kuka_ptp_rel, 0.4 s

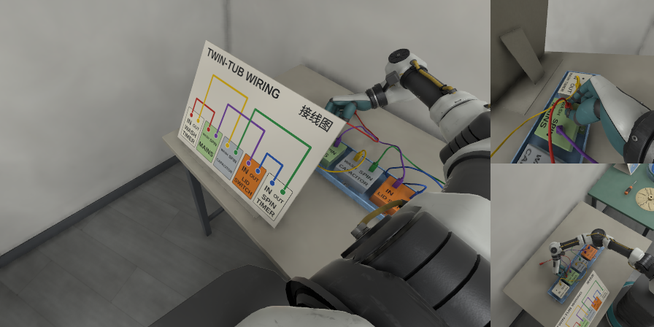R joints 3 79 61 135 -82 -31, 353 -546 70, -16 68 -71, 98 20 -3, 1, tips 15 35 124, 16 57 125, 7 45 63, -10 43 56, -22 42 50. Torso joints 315. Base. Camera 81 -50 557, 49 -36 -80, -56 -83 3

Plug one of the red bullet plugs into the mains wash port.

PTP_REL {A1 0.24, A2 -0.66, A3 -0.41, A4 -0.81, A5 -0.30, A6 -0.13}
GRIP(0.5)
SET_thumb({thumb_x 2.6, thumb_y 13.7, thumb_z -9.0})
SET_index({index_x 3.2, index_y -12.8, index_z -10.1})
SET_little({little_x -0.4, little_y 0.0, little_z 1.1})
